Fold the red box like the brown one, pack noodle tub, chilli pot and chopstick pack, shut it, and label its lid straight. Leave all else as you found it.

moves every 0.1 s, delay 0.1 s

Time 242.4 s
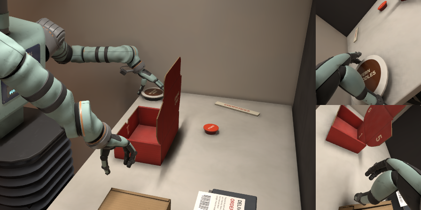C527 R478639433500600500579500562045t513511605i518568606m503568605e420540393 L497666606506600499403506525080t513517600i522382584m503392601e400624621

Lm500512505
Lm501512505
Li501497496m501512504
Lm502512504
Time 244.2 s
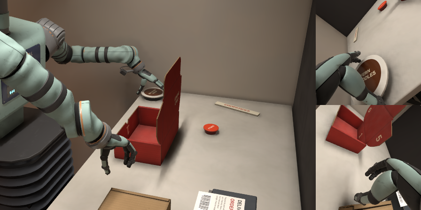C527 R478639433500600500579500562045t513511605i518568606m503568605e420540392 L497666606506600498404506525080t514521598i522379581m504385598e400624621

L494500501499500496500
L495500501499500496500i500498497
L497500500499500496500i500499499
L498499500500500496500m500500499
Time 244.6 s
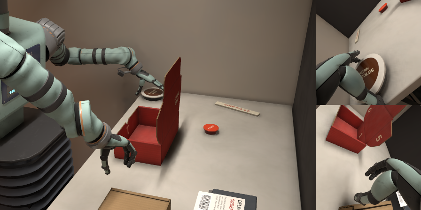C527 R478639433500600500579500562045t513511605i518568606m503568605e420540392 L495667606511599497404512525080t514520598i522378579m504384597e396626619

L498499500500500498500
hold
Li500500501
hold
Li500501501
L499498500500500499500i500502502m500507504
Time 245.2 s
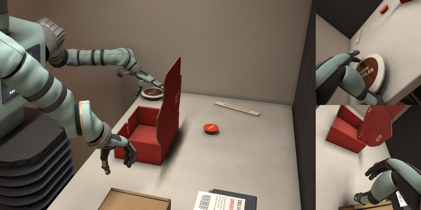C527 R478639433500600500579500562045t513511605i518568606m503568605e420540393 L495667606513599496404514525080t513520598i522378579m504384596e395627619

Lm500510506
Lm499510505
L499499499m499510505
Lm499510505
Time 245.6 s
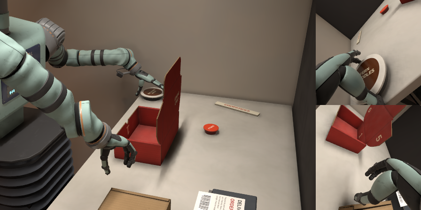C527 R478639433500600500579500562045t513511605i518568606m503568605e420540392 L495667606514599496404515525080t514521598i522379581m503390600e395627618

Lt500499501m500510504
Lm500509504
hold
Lt499497502
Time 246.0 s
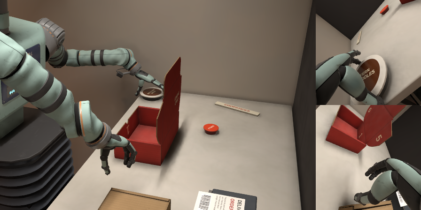C527 R478639433500600500579500562045t513511605i518568606m503568605e420540392 L496667606514599496404515525080t513522598i522380581m502393601e395627618

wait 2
L498501500
L498502500
L499503500
L499504500
hold
